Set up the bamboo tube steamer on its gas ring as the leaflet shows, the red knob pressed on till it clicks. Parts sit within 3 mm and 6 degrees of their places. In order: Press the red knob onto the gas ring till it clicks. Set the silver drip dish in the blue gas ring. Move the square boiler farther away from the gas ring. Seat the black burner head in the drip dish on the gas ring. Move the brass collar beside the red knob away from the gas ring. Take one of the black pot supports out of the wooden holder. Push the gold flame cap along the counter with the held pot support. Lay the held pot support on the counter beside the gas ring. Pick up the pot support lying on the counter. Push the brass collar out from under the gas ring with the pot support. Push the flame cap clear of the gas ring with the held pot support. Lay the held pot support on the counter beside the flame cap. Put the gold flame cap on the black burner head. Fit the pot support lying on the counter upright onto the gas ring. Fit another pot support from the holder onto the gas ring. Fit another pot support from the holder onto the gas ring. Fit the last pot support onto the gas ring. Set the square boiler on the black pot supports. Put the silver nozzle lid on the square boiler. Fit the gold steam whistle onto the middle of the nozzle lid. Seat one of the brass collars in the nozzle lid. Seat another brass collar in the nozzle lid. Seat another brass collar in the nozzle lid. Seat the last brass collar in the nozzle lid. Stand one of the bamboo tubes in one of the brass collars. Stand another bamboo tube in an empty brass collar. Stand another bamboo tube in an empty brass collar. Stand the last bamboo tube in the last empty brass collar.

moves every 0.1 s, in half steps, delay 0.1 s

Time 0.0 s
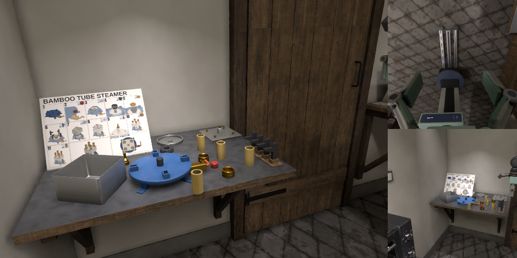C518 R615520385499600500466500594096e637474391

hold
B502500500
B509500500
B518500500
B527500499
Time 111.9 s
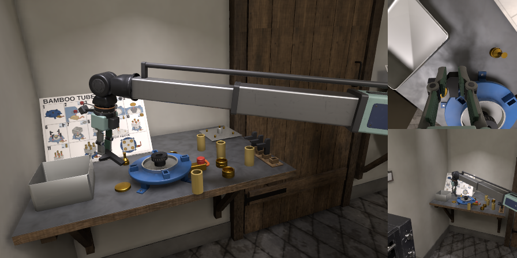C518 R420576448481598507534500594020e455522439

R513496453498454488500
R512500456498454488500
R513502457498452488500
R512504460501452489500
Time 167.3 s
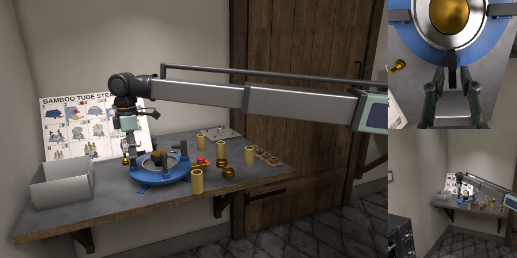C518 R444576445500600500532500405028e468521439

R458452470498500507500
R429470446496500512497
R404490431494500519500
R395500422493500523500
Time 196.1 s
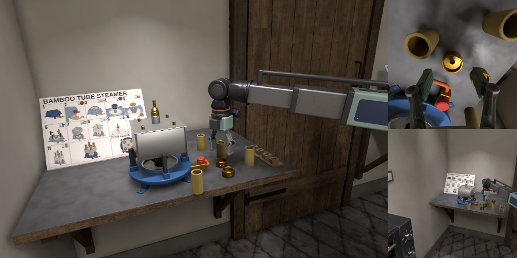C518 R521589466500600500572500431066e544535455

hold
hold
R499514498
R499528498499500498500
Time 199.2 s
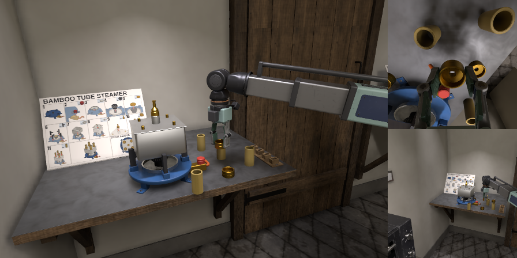C518 R520578465500600500572500431043e542525454

R458378470
R446386459
R429404448
R415422438
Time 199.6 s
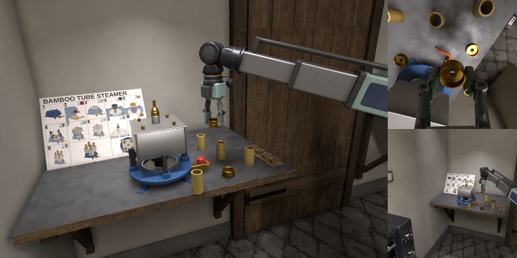C518 R512554459500600500572500431043e533502449

R402444430
R397456428
R391464430
R388466433
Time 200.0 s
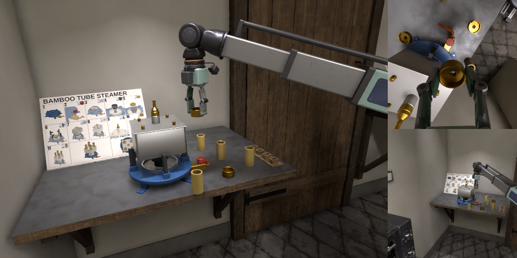C518 R496544447501600500572500431043e516494439

R382466441
R378466453
R376474471
R377486487
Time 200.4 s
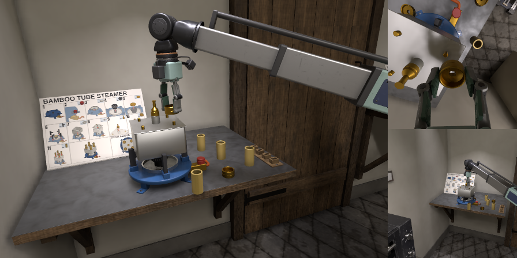C518 R475538437501600500572499431043e495488432

R399516497
R428540499
R460552499
R483544500501500502500
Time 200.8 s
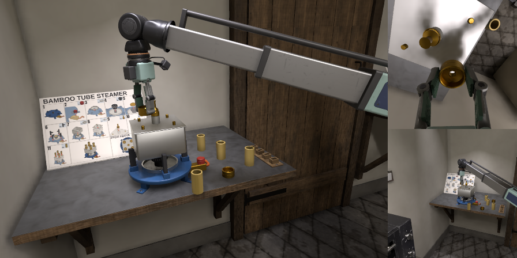C518 R459540437501600500572499431043e482490432

R496528501
hold
R500502500
hold
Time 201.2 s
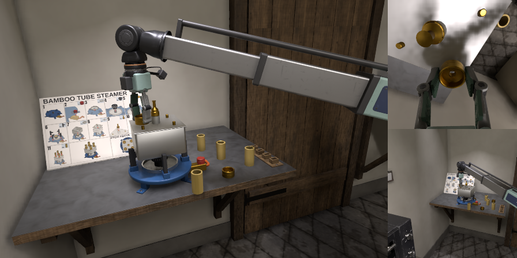C518 R457546437500600500572500431043e481495431

hold
hold
R502510499
R502520499
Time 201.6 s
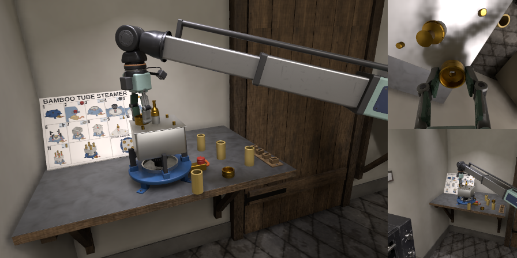C518 R457546436500600500572500431043e481495431

R502526499
R500524500
R500516500
hold
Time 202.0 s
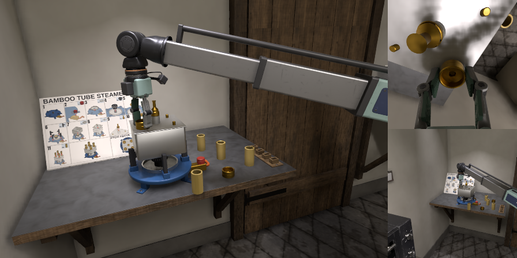C518 R457550436500600500572500431043e481499431

hold
R502500499
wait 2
R500500500
R500500500500500500517
hold
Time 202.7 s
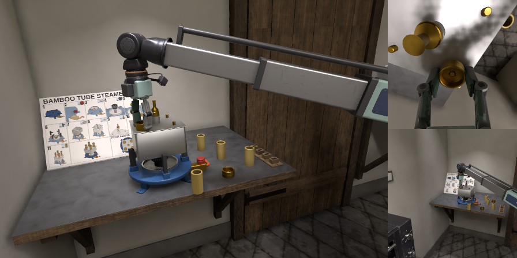C518 R457551436500600500572500431043e481500431

hold
hold
R500490500
R500470500
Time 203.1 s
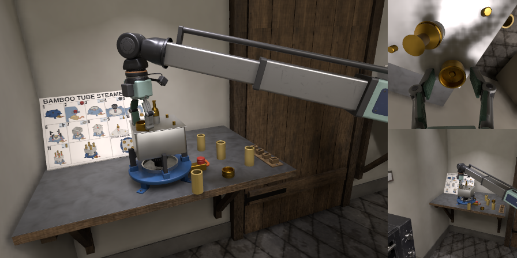C518 R458551436500600500572500431060e481499431

R509444497
R526422491
R557432482
R591464475
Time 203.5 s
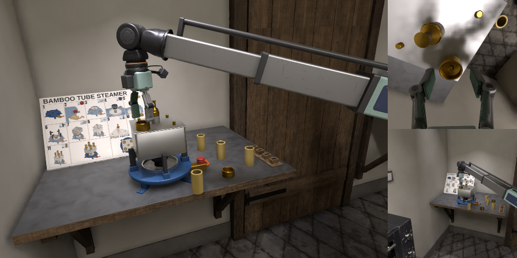C518 R459543436500600500572500431060e483493431

R617504477
R630528489
R633538505500500500506
R631542523
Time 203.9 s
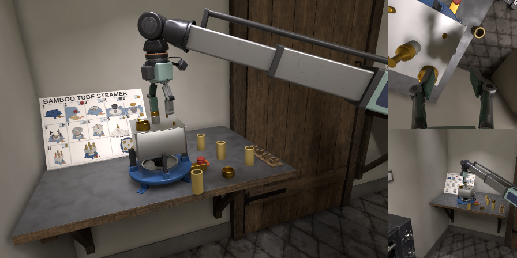C518 R480541432500600500572500431060e506492427

R627542532
R626542541
R621550543
R616562542
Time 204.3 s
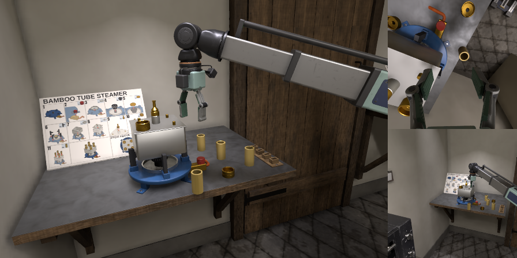C518 R499547437499600500572501431066e523498431

R602580537
R585598532
R565614524
R548624517
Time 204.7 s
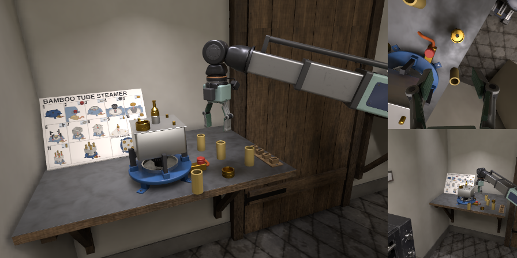C518 R519563444500600500572500431066e544514437

R532622512
R519612506
R510592505
R505568502
